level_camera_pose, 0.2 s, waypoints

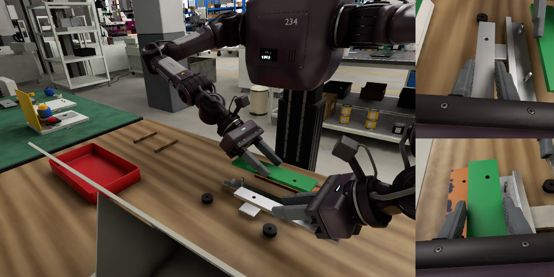R 132 322 500, 64 53 -56, -66 0 -75, 49. L 123 313 350, -64 52 56, 66 0 76, 27. Base. Camera 1240, -2 43 90, 100 5 0
R533580375564553444434500425049 L531578337436552556566500576027 B500500500

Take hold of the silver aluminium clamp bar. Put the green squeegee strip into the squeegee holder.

R529582368564553444434500425034 L531578337436552556566500576012 B501500500
